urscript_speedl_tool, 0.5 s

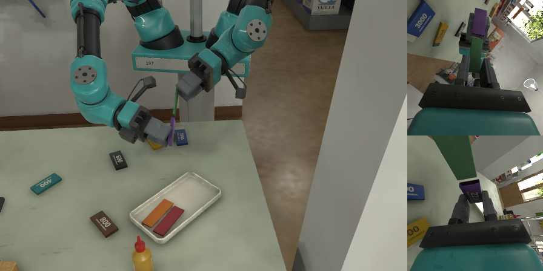R -93 493 673, 89 23 -40, -3 -85 -53, 28. L -47 430 771, -69 40 -60, -2 -85 -53, 24. Camera 1421, 0 59 81, 100 1 0

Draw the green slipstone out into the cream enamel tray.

speedl(in_tool([-0.004, -0.032, -0.126, 0.41, -0.10, 0.07]), a=5) # right
rq_move(255) # right
speedl(in_tool([-0.009, 0.003, -0.014, 0.00, -0.01, 0.10]), a=5) # left
rq_move(254) # left
